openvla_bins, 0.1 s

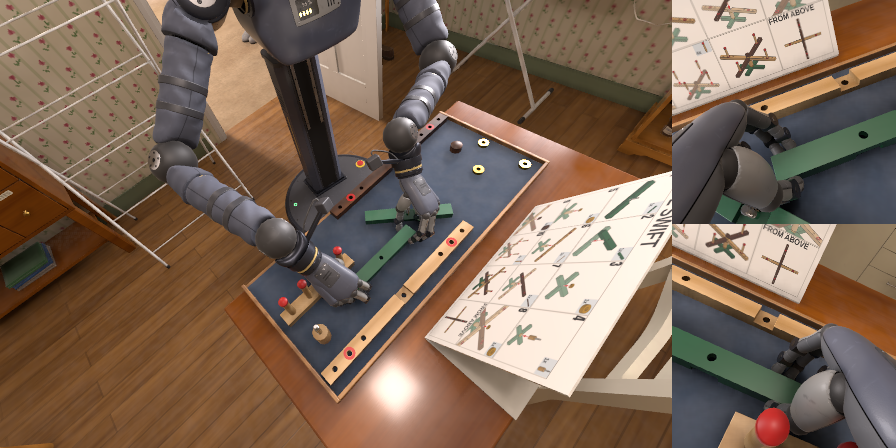R 45 129 661, 36 29 88, 69 56 -47, 27, tips 15 25 125, 24 68 126, 6 68 126, -10 40 66, -21 39 60. L 168 19 708, -15 74 66, -69 -56 47, 27, tips 15 -26 125, 24 -67 126, 7 -68 126, -10 -40 66, -21 -39 60. Base. Camera 659, -14 -51 -85

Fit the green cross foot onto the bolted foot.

128 128 128 128 128 128 28 129 135 127 127 125 127 128 125 127 128 128 126 128 128 126 128 128 128 128 128 128 28 129 122 126 128 131 126 128 130 126 128 128 127 129 128 127 128 128 128
